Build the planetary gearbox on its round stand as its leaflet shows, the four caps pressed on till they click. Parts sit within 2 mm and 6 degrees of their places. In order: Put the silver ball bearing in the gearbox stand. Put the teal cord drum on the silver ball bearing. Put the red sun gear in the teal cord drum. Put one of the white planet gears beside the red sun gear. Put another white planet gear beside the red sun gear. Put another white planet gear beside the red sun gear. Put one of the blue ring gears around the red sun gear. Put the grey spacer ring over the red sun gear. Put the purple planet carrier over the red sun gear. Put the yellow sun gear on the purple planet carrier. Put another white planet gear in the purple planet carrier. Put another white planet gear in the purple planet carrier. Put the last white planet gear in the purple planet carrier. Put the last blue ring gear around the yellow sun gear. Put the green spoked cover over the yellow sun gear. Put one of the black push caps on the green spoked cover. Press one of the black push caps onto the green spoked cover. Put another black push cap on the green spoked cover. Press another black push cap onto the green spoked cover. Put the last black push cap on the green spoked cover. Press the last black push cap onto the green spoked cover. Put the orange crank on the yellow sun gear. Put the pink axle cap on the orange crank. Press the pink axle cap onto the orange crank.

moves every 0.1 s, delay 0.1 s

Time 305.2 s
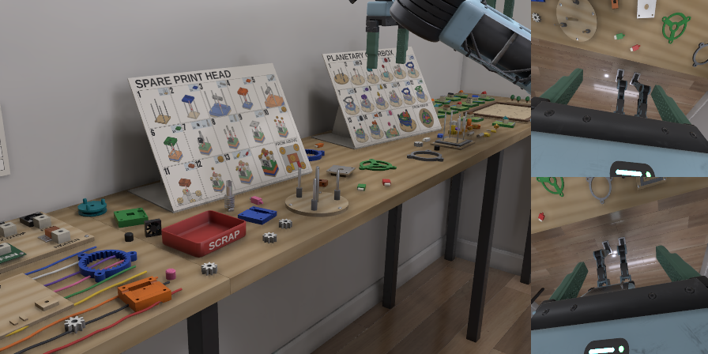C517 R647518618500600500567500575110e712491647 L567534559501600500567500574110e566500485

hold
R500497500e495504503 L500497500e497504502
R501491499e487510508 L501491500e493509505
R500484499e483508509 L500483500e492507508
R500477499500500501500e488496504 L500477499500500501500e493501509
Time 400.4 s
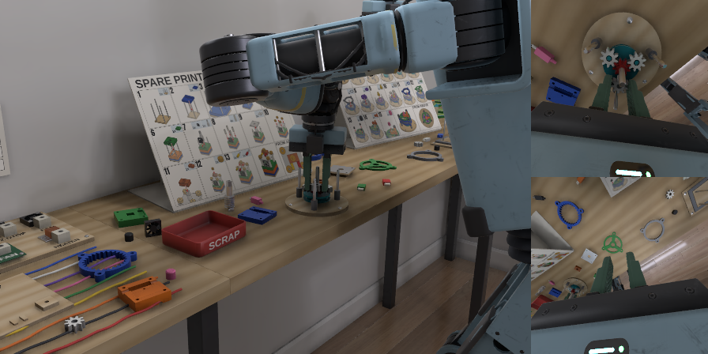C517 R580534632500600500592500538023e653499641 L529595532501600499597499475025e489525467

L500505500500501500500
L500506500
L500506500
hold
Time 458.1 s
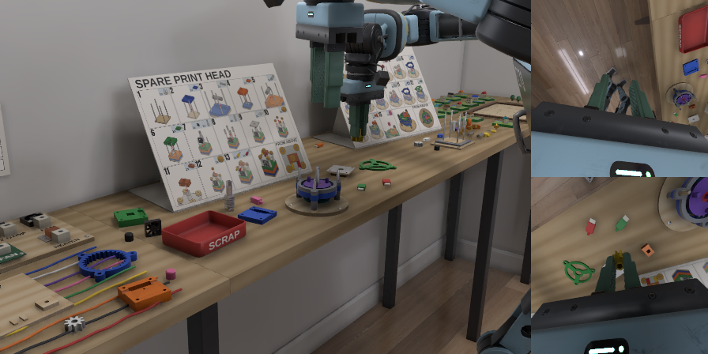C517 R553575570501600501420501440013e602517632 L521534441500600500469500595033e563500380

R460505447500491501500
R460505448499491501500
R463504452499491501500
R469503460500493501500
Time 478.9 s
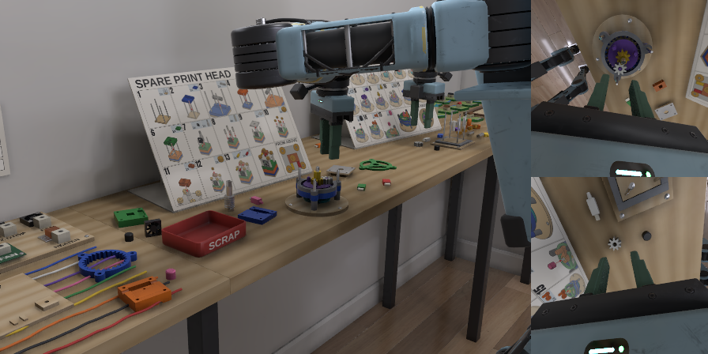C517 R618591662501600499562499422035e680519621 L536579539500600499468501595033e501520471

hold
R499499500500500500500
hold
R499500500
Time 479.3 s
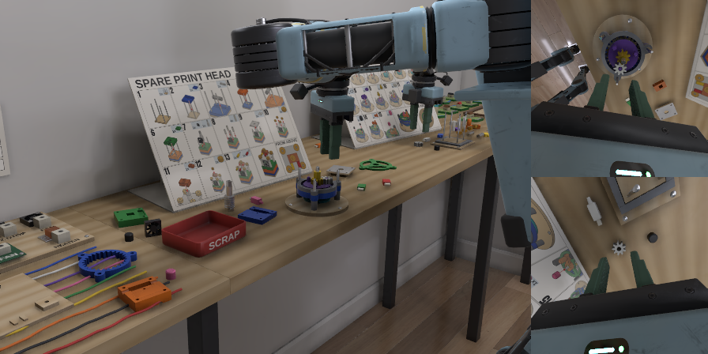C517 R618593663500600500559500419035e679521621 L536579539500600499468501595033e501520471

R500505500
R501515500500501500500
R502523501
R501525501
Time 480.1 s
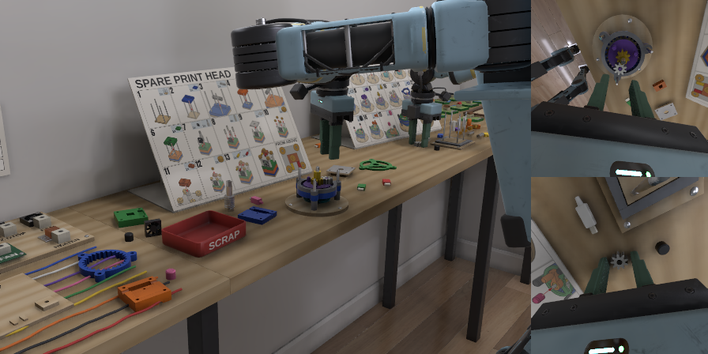C517 R618605664500600500558500419035e676525621 L536579539500600499468501595033e501520471

hold
hold
R500503500500500500465
hold
hold
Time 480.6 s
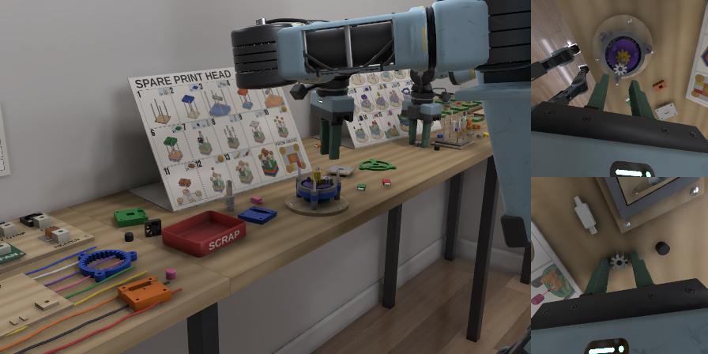C517 R618605663501600499558499418030e676525621 L536579539500600499468501595033e501520471

hold
hold
hold
R499489502 L492491490500502500500
R499474501 L483482478500505500500
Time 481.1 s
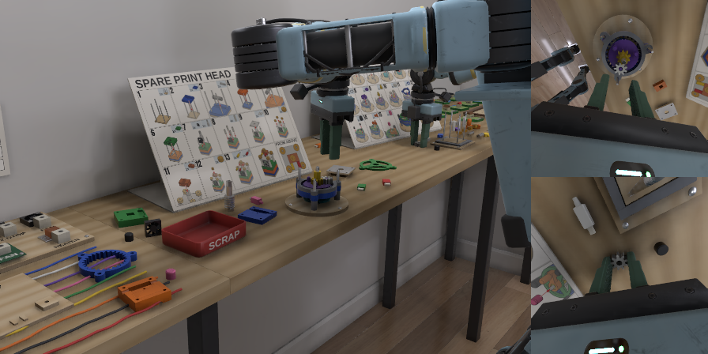C517 R618605663501600499558499418025e676525621 L536579539500600499469501595033e501520471

R499459498500497500500 L475473468500507500500
R496454492500493500500 L472469461500509500500
R489452483500488500500e507480501 L469466458500510500500
R481456472500483500500 L469467458500510500500
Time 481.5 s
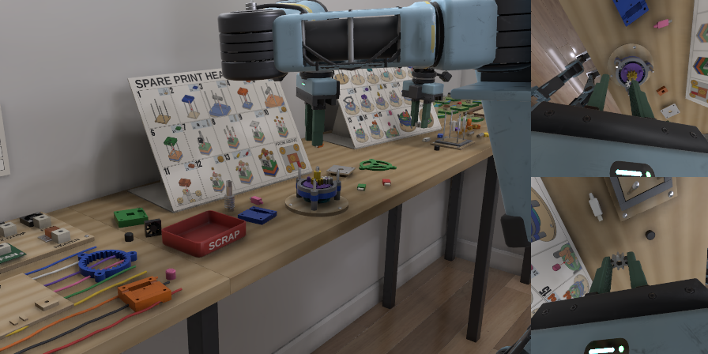C517 R616588662500600500564500423025e679520621 L524567524500600500480500598033e497514455

R473470460500479499500 L469467459500509500500
R468486451499476499500 L469466459499509500500e504483452
R465496447499477499500 L469466459499510500500e507485455
R464499446500479500500 L469466459499510500500e510488457
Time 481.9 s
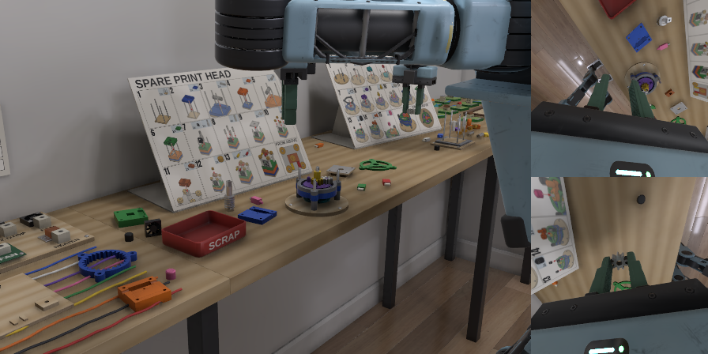C517 R604577644501600500585499447025e678515622 L511552506500600500494500600033e497507433

R464500446500481500500 L469466459500510500500
R464502446499481500500 L470468460500509500500
R465503446499481500500 L475474465499508500500
R464501447500481500500 L481479474499506500500
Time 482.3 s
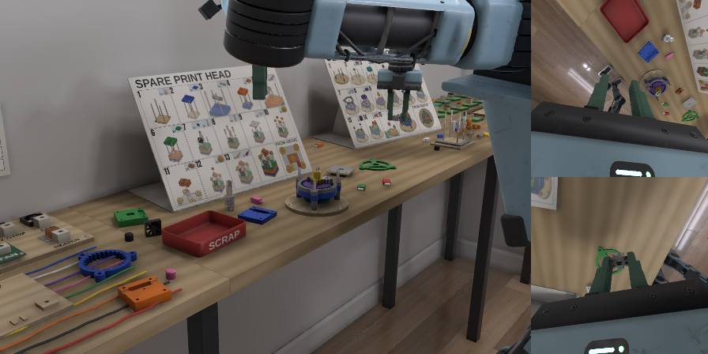C517 R588577620501600500597499474025e666517623 L498538489500600501508499600033e502503416

R464502447500481500500e456501496 L489488486
R465502446499481500500 L496497496500501500500
R464501446500481500500
R464501446500481500500
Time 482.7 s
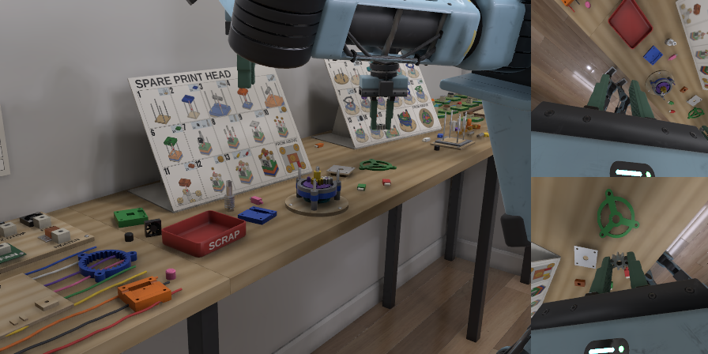C517 R573578597501600500600499503025e648518621 L494534484500600500513500599033e504502411

R464501447500481500500 L501500500
R465501447500481500500
R465501447500481500500 L500500500
R465501448500481500500
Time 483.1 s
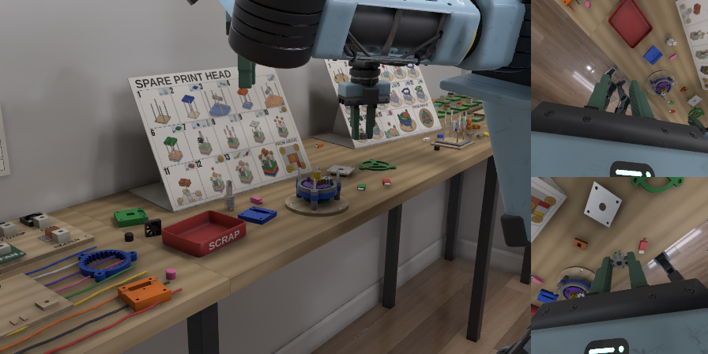C517 R557578574502600501595498531025e625520613 L494534484500600500513500599033e504502411

R469501454500484500500
R476501463500487501500
R486500479500492501500
hold
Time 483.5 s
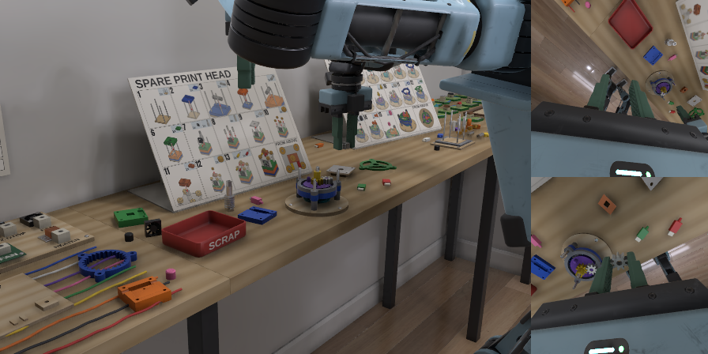C517 R545579556501600501586498552025e608520600 L494534484500600500513500599033e504502411

hold
hold
B500500501
B502498510
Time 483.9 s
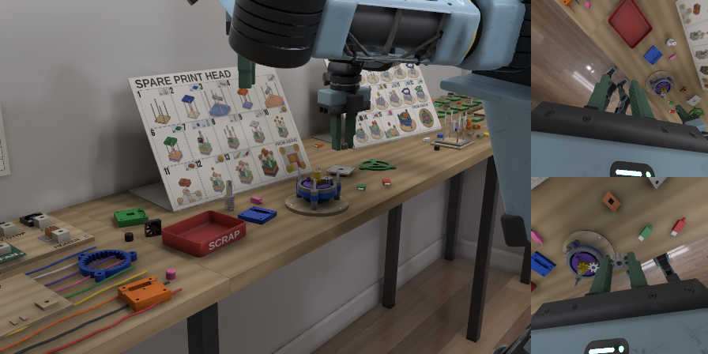C517 R544579556501600501585499552025e606520599 L494534484500600500513500599033e504502411

B506493526
B511489543
B515486556
B516484562
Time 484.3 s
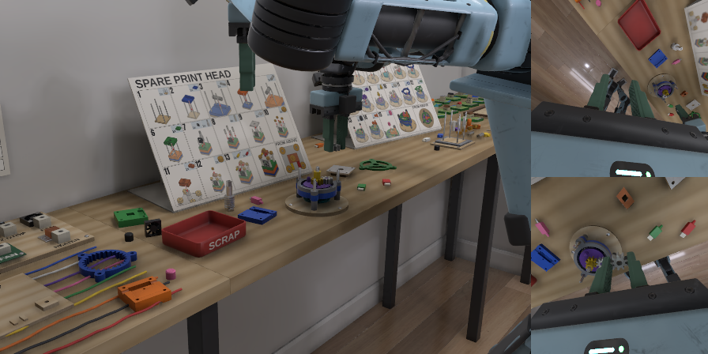C517 R538578552501600501580498560025e598520600 L494534476500600500503500600033e510502406

B516484562
B514486556
B511489544
B507494528
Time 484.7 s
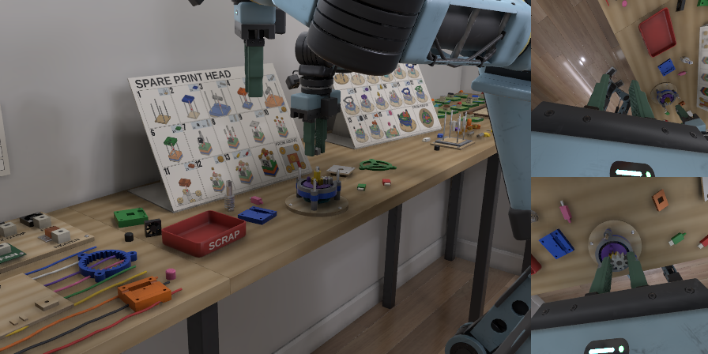C517 R527579544501600501568498573025e577520602 L497534462500600500486500599033e525502395

hold
hold
hold
hold
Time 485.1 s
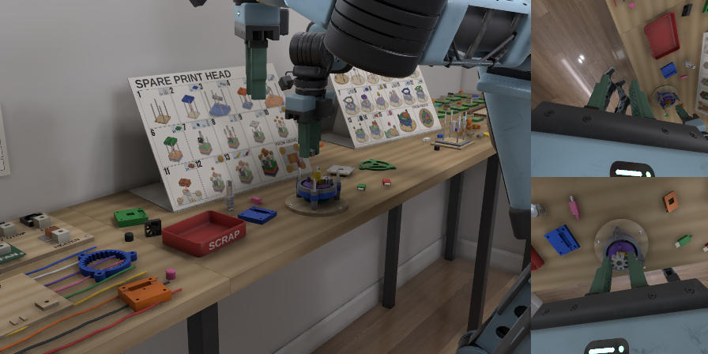C517 R525579542501600501566498575025e571520602 L498534458500600500483500598033e529502392

hold
hold
hold
R500506500
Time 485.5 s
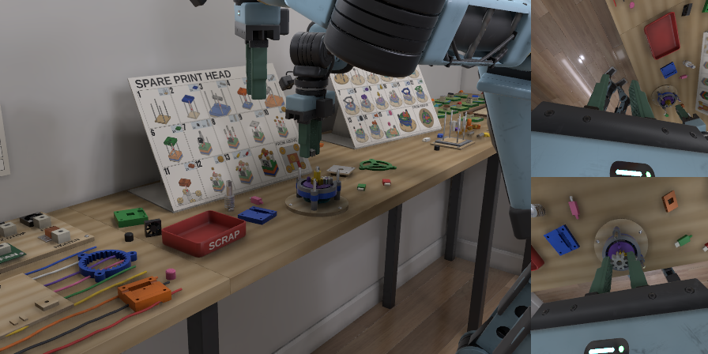C517 R525579542501600501566498575025e571520602 L498534459500600500483500598033e529502392

R500510500
R501508500
R500503500
hold
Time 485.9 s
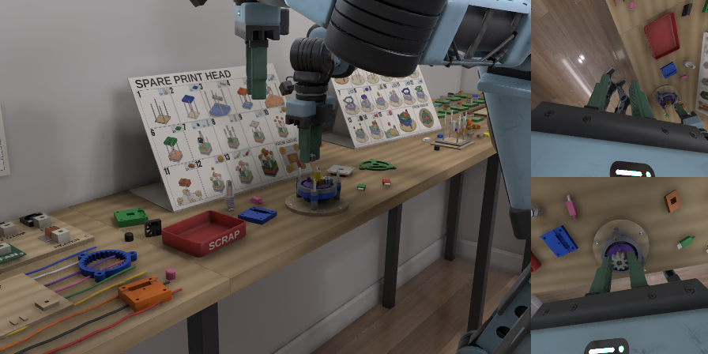C517 R525581542501600501566498575025e571522602 L498534459500600500483500598033e529502392

hold
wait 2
R500507500
R500515500
R500519500499499500500
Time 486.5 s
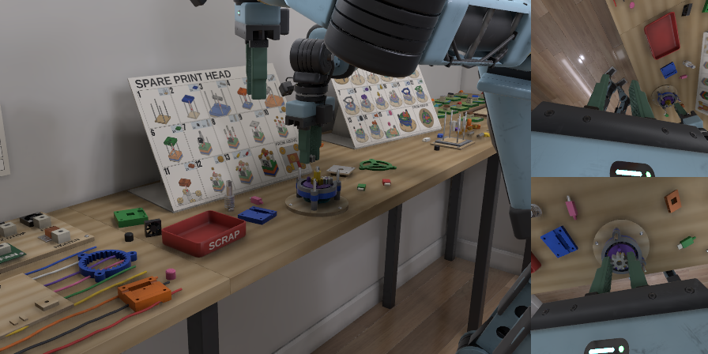C517 R525583542501600501566498575025e572522602 L498534459500600500483500598033e529502392

R499516500
R500510501
hold
R500500500
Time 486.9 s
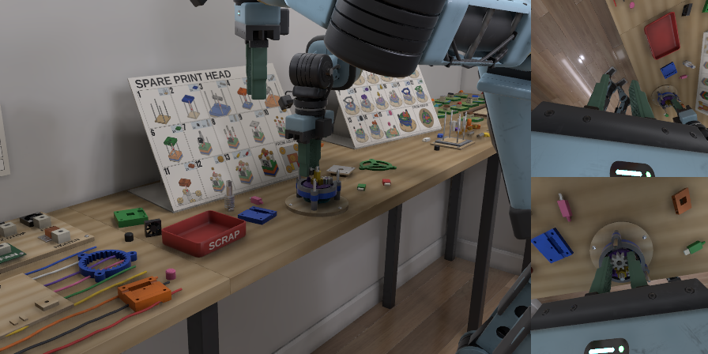C517 R525589542501600500565499576025e572526601 L498534459500600500483500598033e529502392

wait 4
R500500499
hold
hold
hold
R500501500
R500503500
R500505500
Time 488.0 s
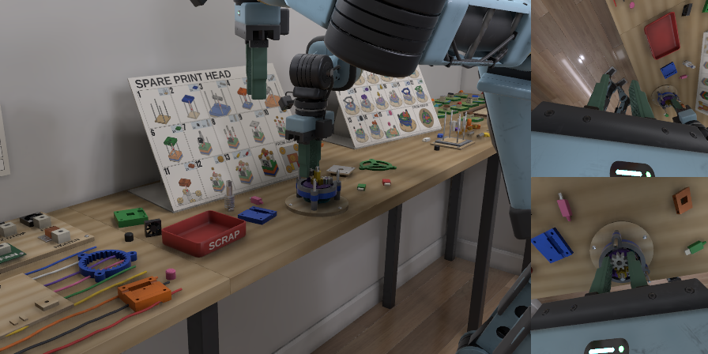C517 R525589542501600500565499576025e572526601 L498534459500600500483500598033e529502392

R500506500
R500506500
R500506500
R500505500
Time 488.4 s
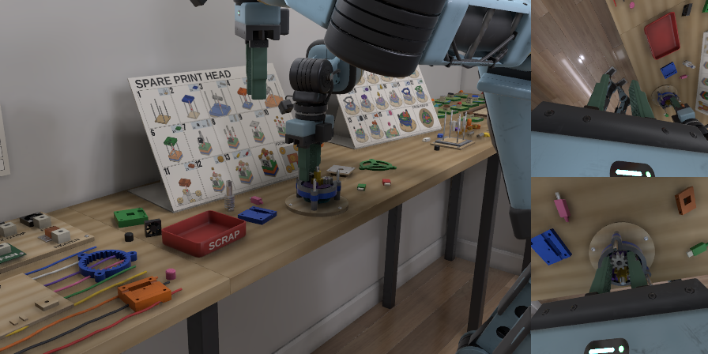C517 R525592542501600500565499576025e572527601 L498534459500600500483500598033e529502392

hold
hold
hold
R500500500500500500510
R500500501500500500508
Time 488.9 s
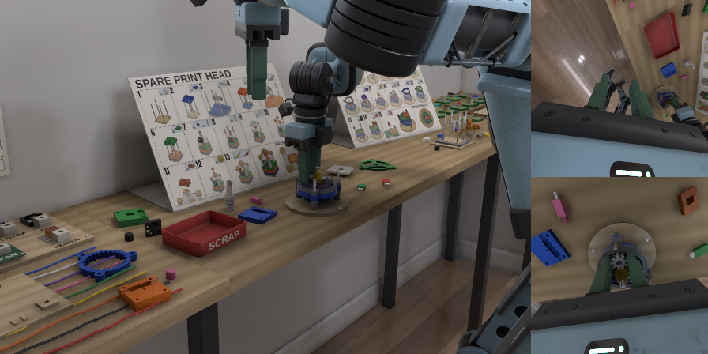C517 R525593542501600500565499576025e572528601 L498534459500600500483500598033e529502392

hold
R500500500
R500494500
R500481500
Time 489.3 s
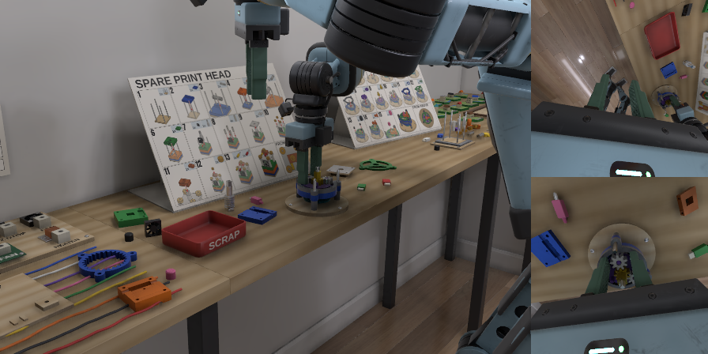C517 R525593542501600500565499576033e572528601 L498534459500600500483500598033e529502392

R500470500
R500467499
R500475500
R499487500
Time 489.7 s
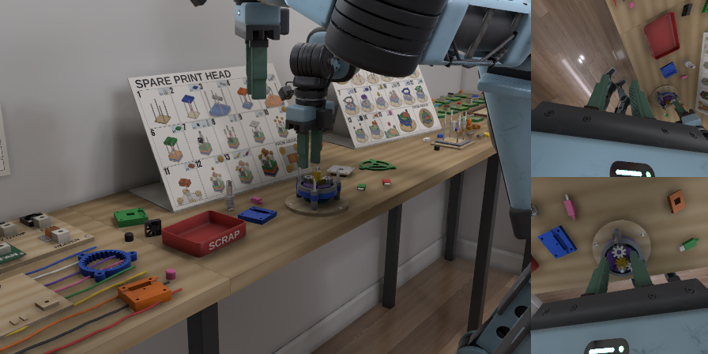C517 R525582542501600500565499576033e572522602 L498534459500600500483500598033e529502392

hold
R500500500
hold
R504500508500502500500
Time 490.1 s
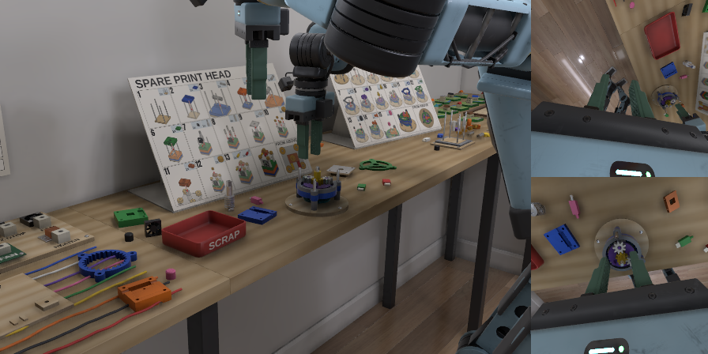C517 R525579542501600500565499576033e572521602 L498534459500600500483500598033e529502392

R511500523500506500500
R518500539500511500500
R525500551500514500500
R528500558500515500503
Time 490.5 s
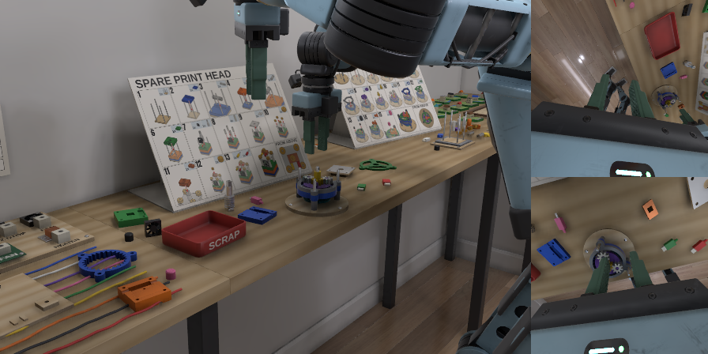C517 R530579554501600501574499568033e577521611 L498534459500600500483500598033e529502392

R529500560500516500500
R529500560500516500500
R530500559500516499500
R530500560500516499500
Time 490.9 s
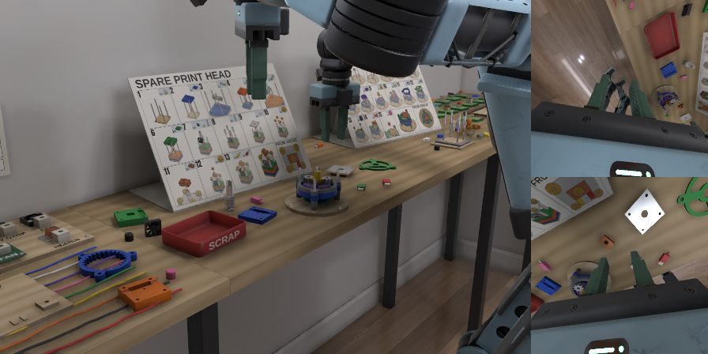C517 R543579580500600500587500549036e596520630 L498534459500600500483500598033e529502392

R529500560500516500500
R528499560500516500500
R529499559500516500500e553491516
R527500555500515500500e548490512
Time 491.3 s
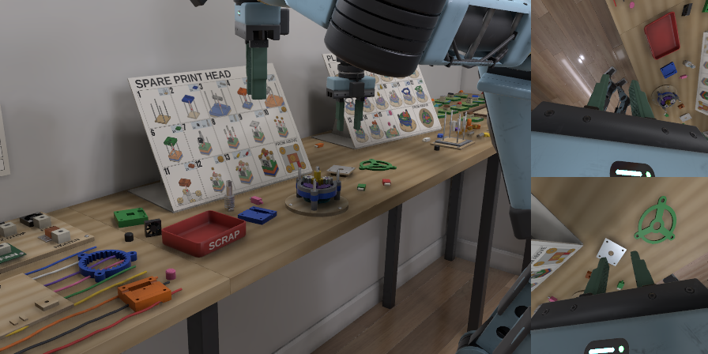C517 R556578606500600500597500526036e620519642 L498534459500600500483500598033e529502392

R522500547500512500500
R515500533500508500500
R507499515501504500500
R502500503
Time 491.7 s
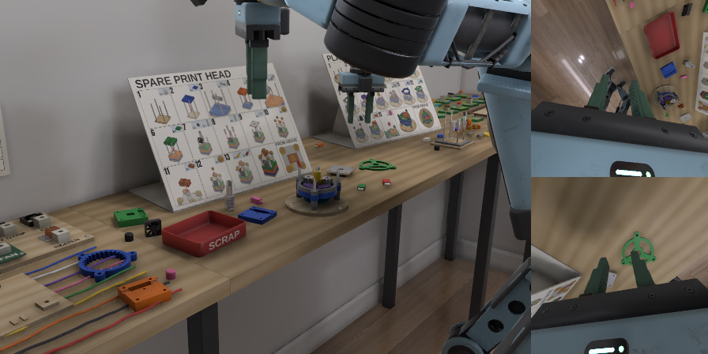C517 R565578623500600500599500510036e638516645 L498533459500600500483500598033e529502392

hold
hold
B501499498
B503494493
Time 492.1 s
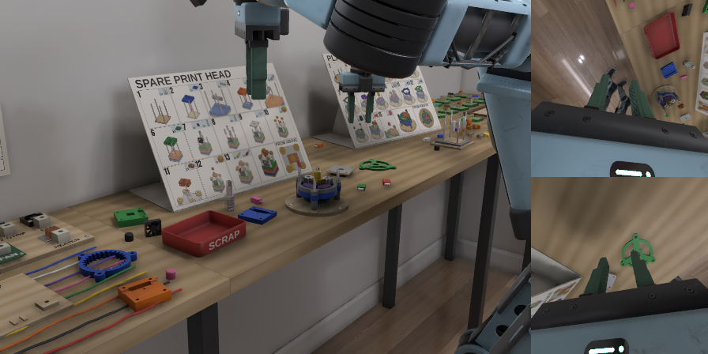C517 R565578623500600500599500510036e638516645 L498534459500600500483500598033e529502392

B506488485
B510481477
B513474469
B516469464
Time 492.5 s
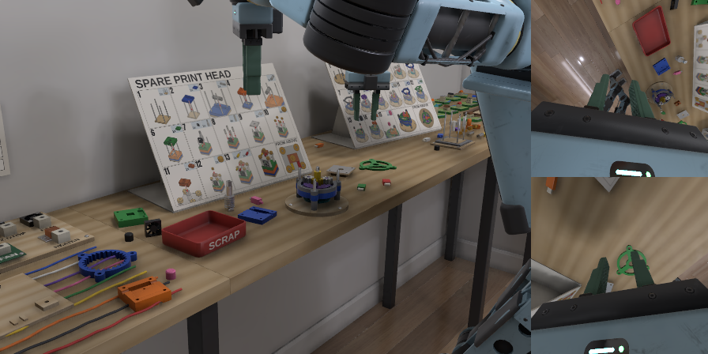C517 R571578633500600501600500505036e644516650 L496534472500600501488499599033e525502401

B517467460
B518466459
B517465458
B516467460
